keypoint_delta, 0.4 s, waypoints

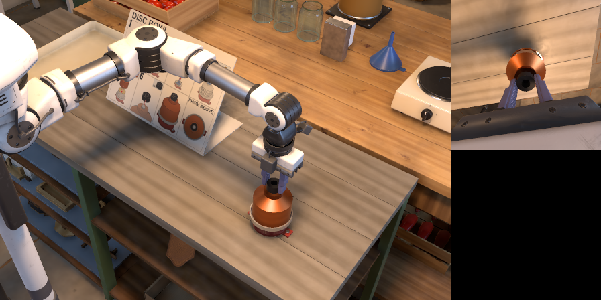R 127 938 886, 0 100 1, 80 1 -60, 35. Base. Camera 1087, 1 68 73, 100 -1 0

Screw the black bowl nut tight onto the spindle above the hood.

R502501500539500507457500493 B500500500
